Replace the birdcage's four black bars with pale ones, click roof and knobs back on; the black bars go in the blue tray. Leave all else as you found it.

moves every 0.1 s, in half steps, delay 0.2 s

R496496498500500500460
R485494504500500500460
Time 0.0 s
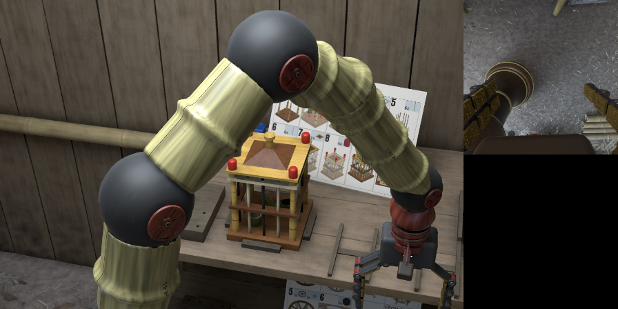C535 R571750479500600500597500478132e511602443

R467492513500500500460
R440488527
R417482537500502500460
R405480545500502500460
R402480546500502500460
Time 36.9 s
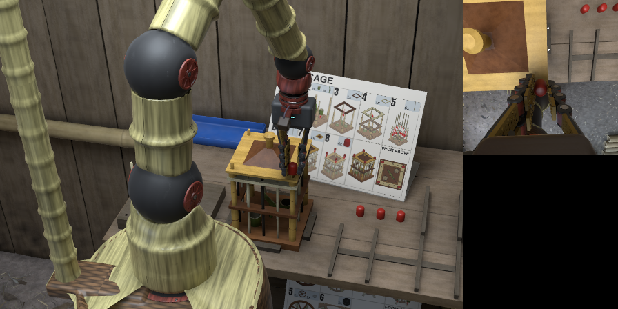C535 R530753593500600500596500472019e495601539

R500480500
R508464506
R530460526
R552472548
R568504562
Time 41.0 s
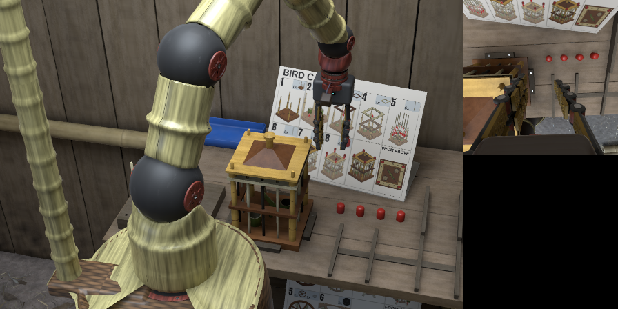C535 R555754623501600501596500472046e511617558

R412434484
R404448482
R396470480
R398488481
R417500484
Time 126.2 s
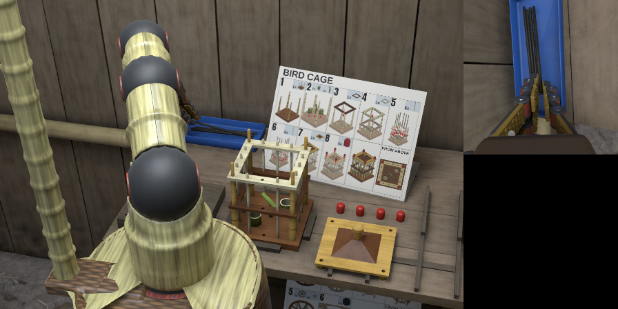C535 R461796716535586537473546416006e450677603

R503536521506490519500
R503528517506492516500
R504524511505494513510
R503510504503498508509
Re505510509
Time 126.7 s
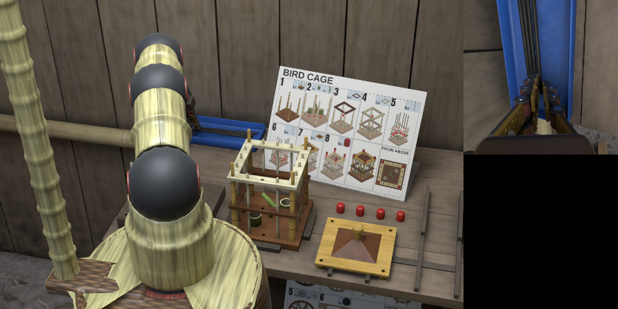C535 R460808723517588544474547415006e457686605

R501494494501500503500
R503494495
hold
hold
hold
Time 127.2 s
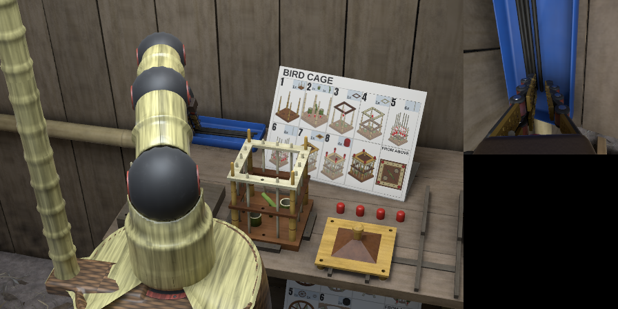C535 R461809724514588544473547416015e458686606

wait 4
R501492494
hold
R502494496
hold
R502492496
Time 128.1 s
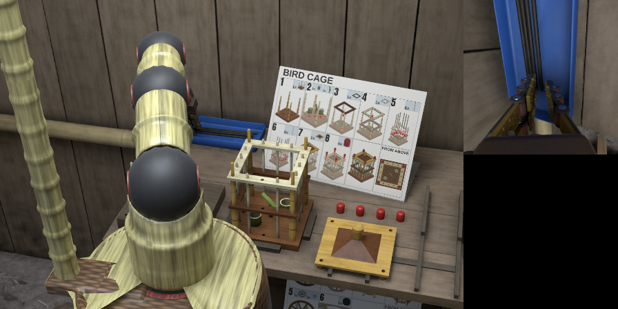C535 R461808723514588544473547416015e458685606

R502472496
R501452494500500500509
R497434483497500501500
R493428465495500502500
R487428440490500502500
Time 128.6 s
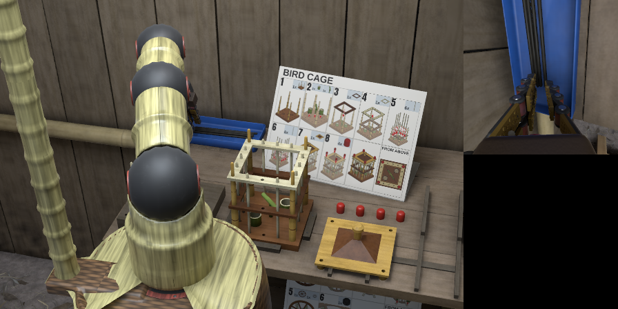C535 R461802723514589544473547416015e458681606

R481434415488500503500
R479438403485500504500
R478444396485500504500
R478452396485500504500
R477456393485500504500
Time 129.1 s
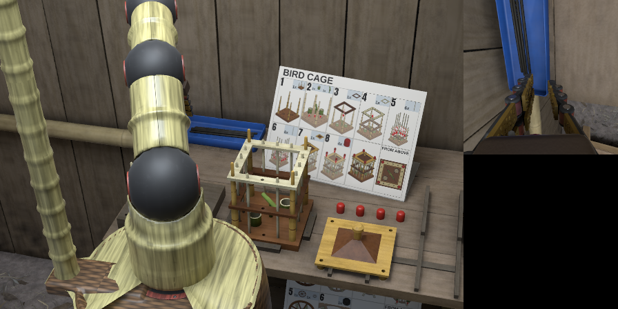C535 R456785704511592537472538412024e457655599

R476456395484500506500
R477456393484500506500
R477456393485500504500
R477456393485498504500
R474456394485498504500
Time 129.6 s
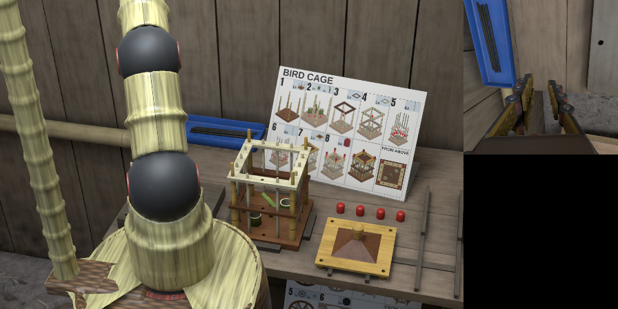C535 R449774677508596526472527408024e455633587

R477456393485500504500
R477454393485500504500
R476452395484500506500
R477456393482500505500
R477460393483500503500
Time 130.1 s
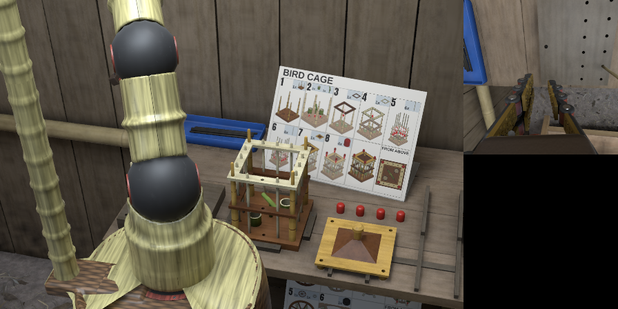C535 R442762649504599515472516405024e453616572

R475468392485500504500
R474476394487500505500
R479488410488498503500
R487496436490498502500
R495500464492500503500
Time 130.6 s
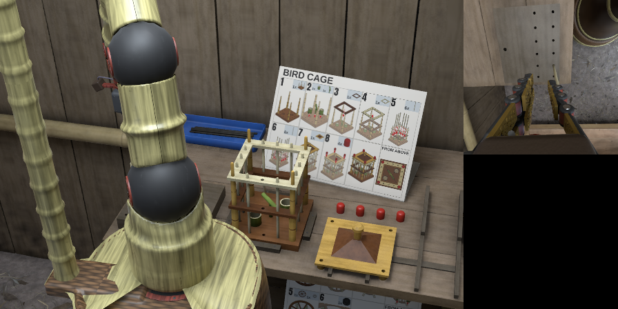C535 R434754621501600504472504404024e452603556

R500498487
hold
R501496498500500500500
hold
hold
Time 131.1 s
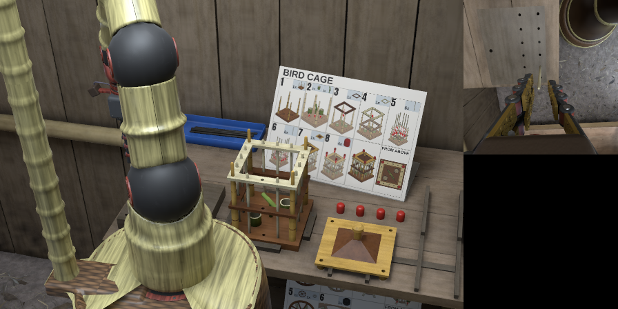C535 R433754616500600500472500404024e451602554

hold
hold
R503500499
hold
R501498498
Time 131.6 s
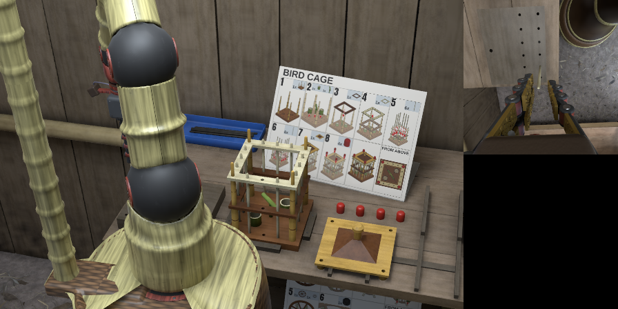C535 R433754615500600500472500404024e451602553

R501496498
hold
hold
R496510503498500499500
R491524509495500497500
R495530506
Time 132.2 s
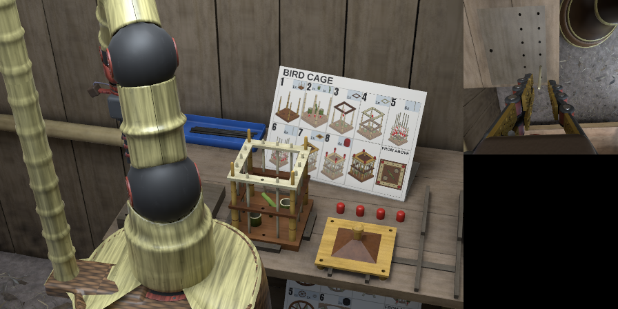C535 R433755616500600500472500404024e451602554

R499528502
R503514495
R503500495
hold
R501496498500500500476
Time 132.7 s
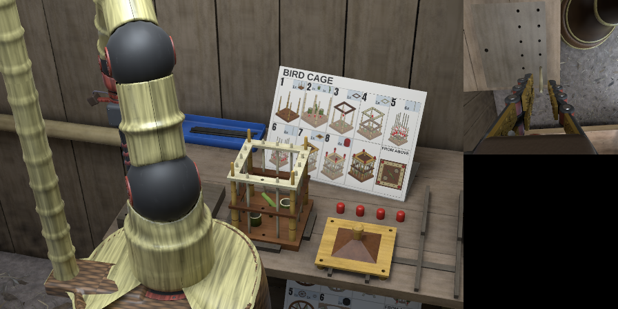C535 R432762617501600497472498404024e449607560

hold
hold
hold
hold
hold
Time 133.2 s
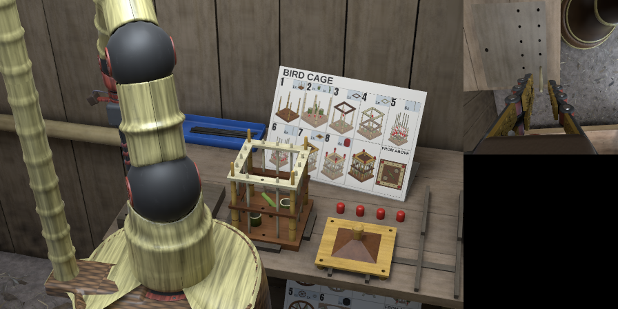C535 R432762617501600497472498404024e448607560

hold
hold
hold
hold
R502494496
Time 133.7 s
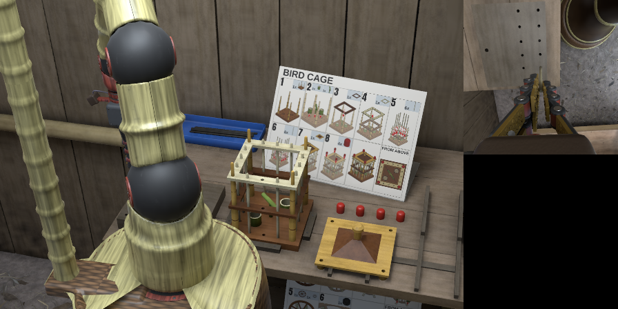C535 R432762617501600497472498404006e449607560

R502480496
R501460498
R501440498
R504432497
R511428496500500500500
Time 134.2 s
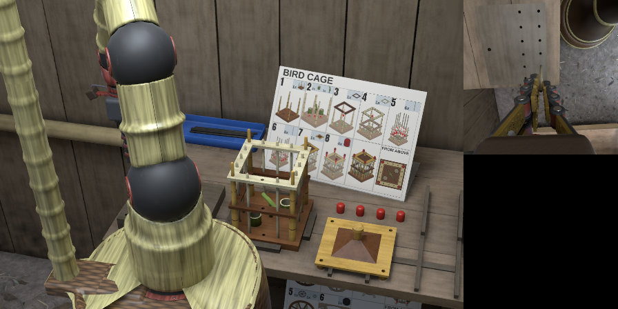C535 R431756617501600498472498404005e449605557

R521426493
R544422488500500500500
R563420484
R578422482
R584428479
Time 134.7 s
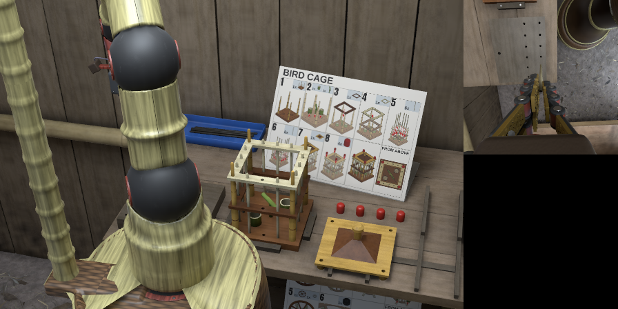C535 R438737616501600498472499404005e455595545

R586432480500500500500
R586434480
R586434480
R588434479
R588434479
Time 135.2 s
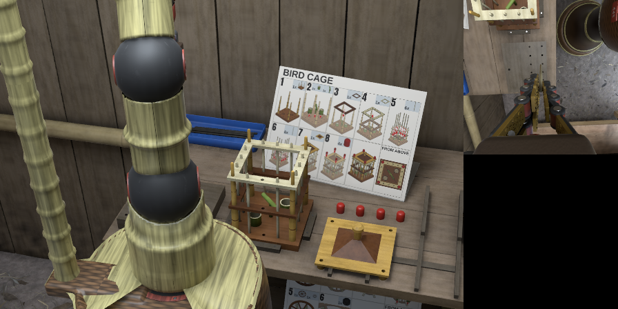C535 R460718611500600499472499404005e465587529

R591436478501500498500
R593442479
R595450478
R601466476
R605484476
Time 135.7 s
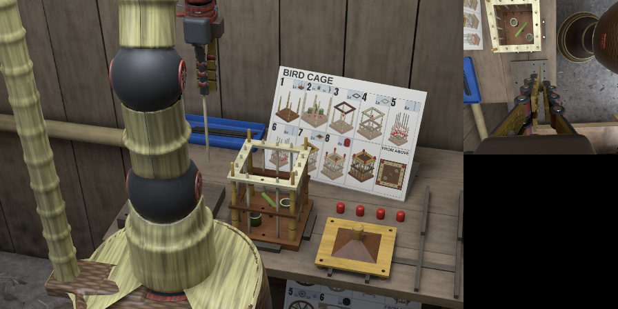C535 R484702605500600500472500404005e470583515

R607508477500500500500
R600524478
R580526481
R556520485
R529512490
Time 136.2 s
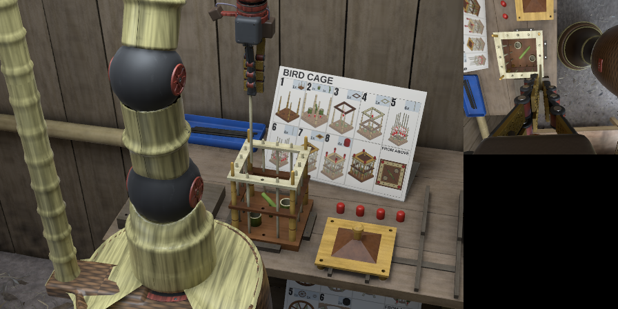C535 R510703599498600500472500404005e475583514

hold
hold
hold
hold
hold
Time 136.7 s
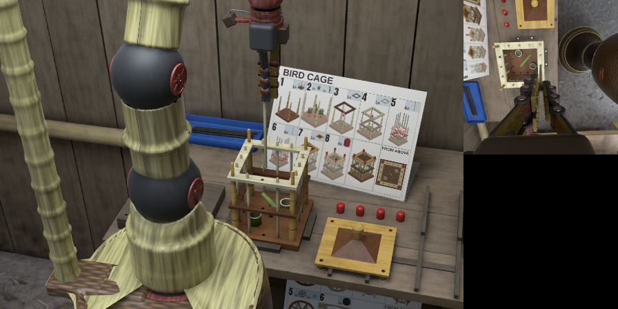C535 R516705598500600500472500404005e477583516

R496510500
R491522500
R492528498
R494524499
R497520496
